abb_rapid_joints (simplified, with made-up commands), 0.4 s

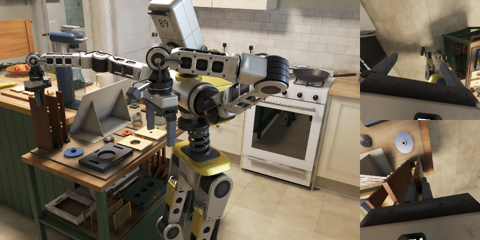R joints 105 51 -107 38 -80 94 -133, 523 -527 273, 0 0 -100, 87 50 0, 12. L joints -3 125 27 110 130 -96 32, 329 325 425, 0 0 -100, 0 -100 0, 110. Torso joints 479. Base. Camera 694 1054 804, -47 -80 -38, -87 50 1
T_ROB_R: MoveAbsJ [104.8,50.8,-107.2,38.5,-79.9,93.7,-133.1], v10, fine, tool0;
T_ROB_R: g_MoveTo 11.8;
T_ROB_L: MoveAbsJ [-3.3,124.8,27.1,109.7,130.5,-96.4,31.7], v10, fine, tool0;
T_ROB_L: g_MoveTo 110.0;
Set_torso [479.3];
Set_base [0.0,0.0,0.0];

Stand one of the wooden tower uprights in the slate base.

T_ROB_R: MoveAbsJ [112.2,51.8,-111.4,43.7,-78.1,97.2,-129.7], v150, fine, tool0;
T_ROB_R: g_MoveTo 0.0;
T_ROB_L: MoveAbsJ [-3.1,124.7,27.1,109.7,130.6,-96.5,31.7], v10, fine, tool0;
Set_torso [478.5];
Set_base [-0.1,0.0,0.0];
